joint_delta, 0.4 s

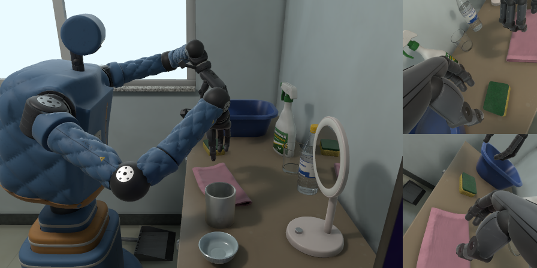R joints 78 35 -43 94 88 -91 -29, 573 -155 107, 1 -2 -100, 18 98 -2, 47, tips 17 15 123, 26 78 125, 6 79 125, -15 79 121. L joints 111 35 -77 104 81 -83 40, 567 103 178, -10 7 -99, -87 48 12, 47, tips 17 -15 124, 26 -78 124, 6 -79 124, -15 -78 121. Torso joints 210. Camera 530 -1066 536, 0 93 -38, 100 0 0

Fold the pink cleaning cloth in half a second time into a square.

R488435465448524478359500t500500500i500500500m500500500r500500500 L500500500499500500499499t500499500i500500500m500501500r500500500
